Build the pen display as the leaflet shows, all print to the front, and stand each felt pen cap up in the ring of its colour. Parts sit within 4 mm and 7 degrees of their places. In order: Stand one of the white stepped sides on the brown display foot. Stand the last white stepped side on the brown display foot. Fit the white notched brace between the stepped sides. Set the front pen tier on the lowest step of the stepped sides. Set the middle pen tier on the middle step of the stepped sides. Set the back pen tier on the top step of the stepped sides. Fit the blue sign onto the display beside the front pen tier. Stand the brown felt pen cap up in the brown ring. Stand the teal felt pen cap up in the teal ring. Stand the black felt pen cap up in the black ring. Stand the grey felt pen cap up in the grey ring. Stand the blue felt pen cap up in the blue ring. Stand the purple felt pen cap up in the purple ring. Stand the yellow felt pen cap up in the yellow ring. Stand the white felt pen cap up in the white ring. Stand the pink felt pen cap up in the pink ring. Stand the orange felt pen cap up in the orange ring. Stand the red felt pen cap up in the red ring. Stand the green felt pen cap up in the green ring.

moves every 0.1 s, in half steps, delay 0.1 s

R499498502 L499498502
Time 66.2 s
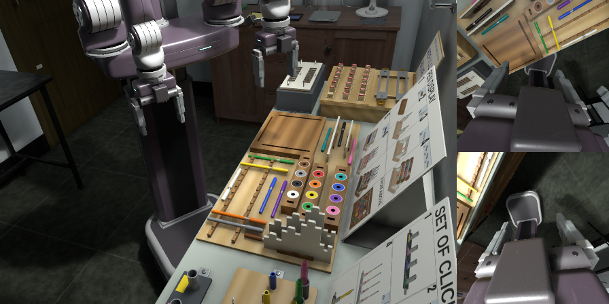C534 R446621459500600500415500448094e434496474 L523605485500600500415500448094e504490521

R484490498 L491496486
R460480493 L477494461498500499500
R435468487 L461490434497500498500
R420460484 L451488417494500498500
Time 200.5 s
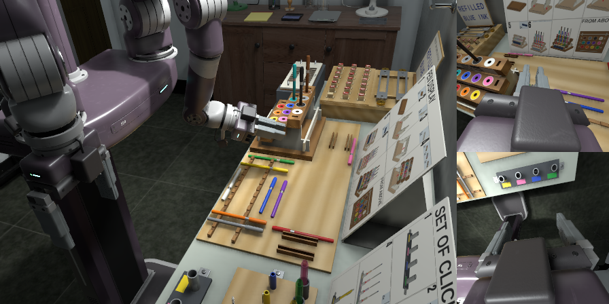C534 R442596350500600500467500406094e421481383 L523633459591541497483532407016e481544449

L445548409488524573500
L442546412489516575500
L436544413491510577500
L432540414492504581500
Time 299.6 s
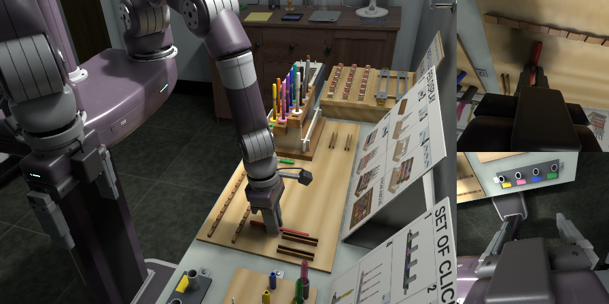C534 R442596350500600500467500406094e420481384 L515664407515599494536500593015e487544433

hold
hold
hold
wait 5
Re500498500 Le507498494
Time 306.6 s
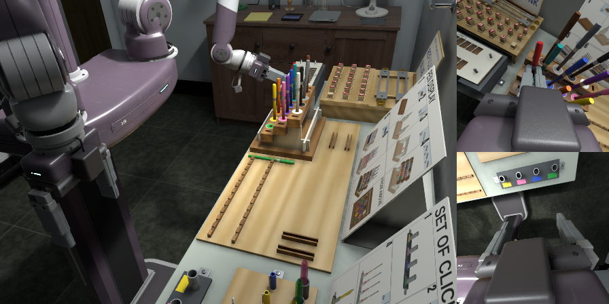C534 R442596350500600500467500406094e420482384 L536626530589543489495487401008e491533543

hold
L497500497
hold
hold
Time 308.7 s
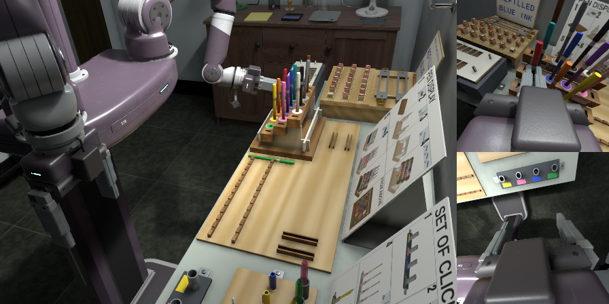C534 R442596350500600500467500406094e420482384 L532630528597524491491496400008e488551548

L495506497502500493500
L491514496505500488500
L491514496503500489500
L493512498500500494500
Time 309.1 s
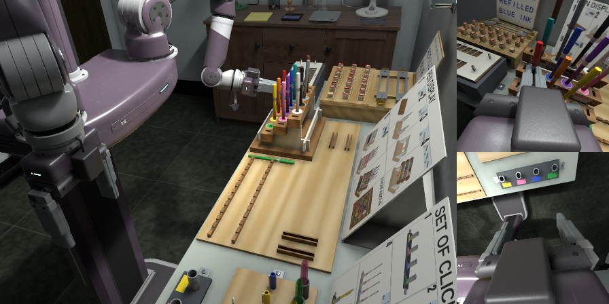C534 R442596350500600500467500406094e420482384 L531631528597521491491498400008e487555549

hold
L499504498500500500511
hold
hold
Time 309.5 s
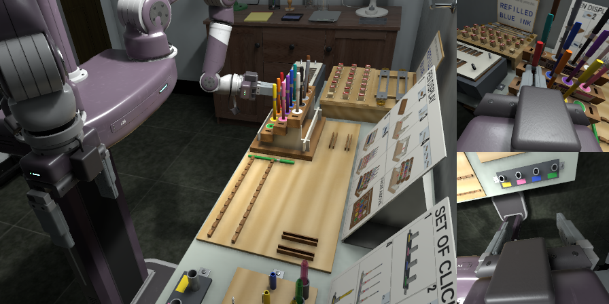C534 R441596350500600500467500406094e420482384 L530633527598516491491499400012e486559549

hold
hold
hold
L498498499
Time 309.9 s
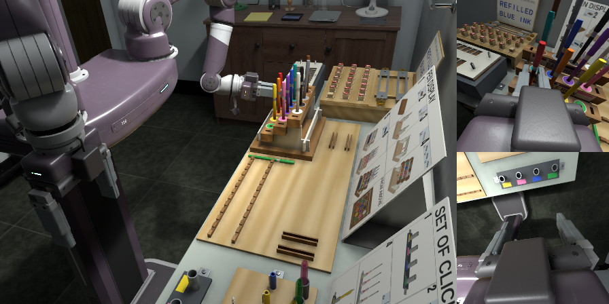C534 R442596350500600500467500406094e420482384 L531634527598517491491499400019e486559549

hold
hold
hold
hold
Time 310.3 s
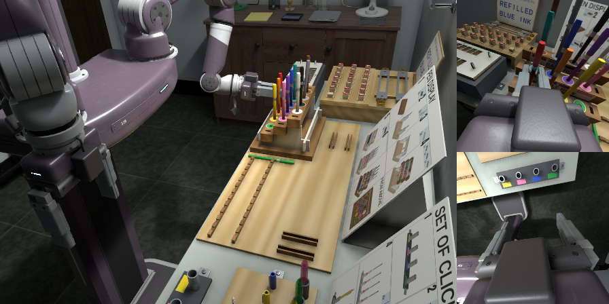C534 R442596350500600500467500406094e420482384 L530634527598517491491499400019e486559549

hold
hold
hold
hold
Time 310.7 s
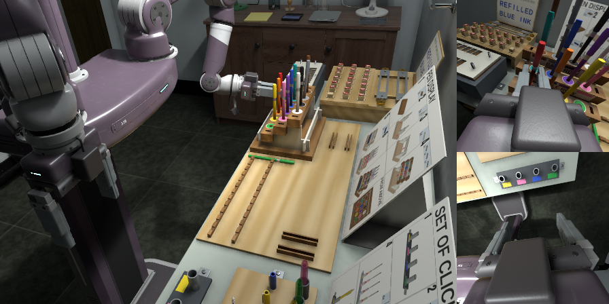C534 R442596350500600500467500406094e420482384 L530634527598517491491499400019e486559549

hold
hold
hold
L478494502
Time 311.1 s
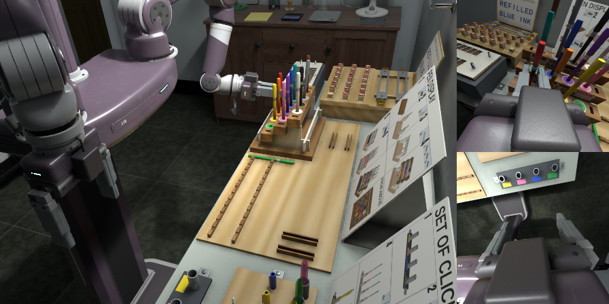C534 R442596350500600500467500406094e420482384 L530634527598517491491499400019e486559549

L455492502499498502500
L443492496482488517500
L444496484463480532497
L451502463453478548500
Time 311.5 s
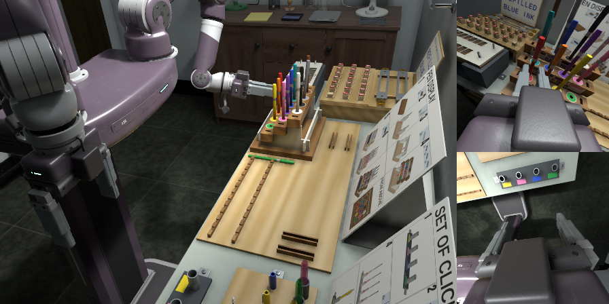C534 R442596350500600500467500406094e420482384 L523633527597521494495493400019e480557553

L457506447451482556500
L463508439457490557500
L468508440465498555500
L473506445475506548500
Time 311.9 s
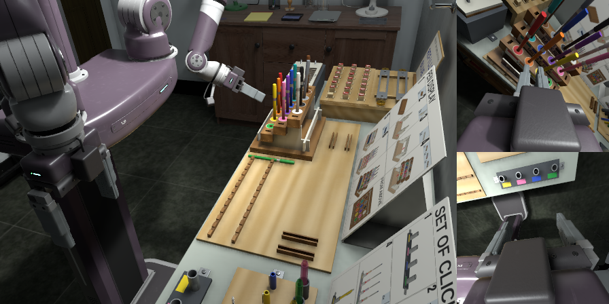C534 R442596350500600500467500406094e420482384 L513634516582557491517461410016e484542548

L477504452486510543500
L481504459498512533500
L485504465509514527500
L488502470514516521500
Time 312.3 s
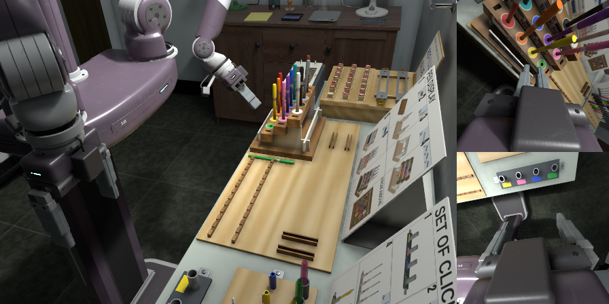C534 R442596350500600500467500406094e420482384 L508635507562577482523460411016e493529537

L488502470513516519500
Re500498500 L489502472515516517500e517472431
L490502471514518515500e513472430
L490502471514518513500e514478434
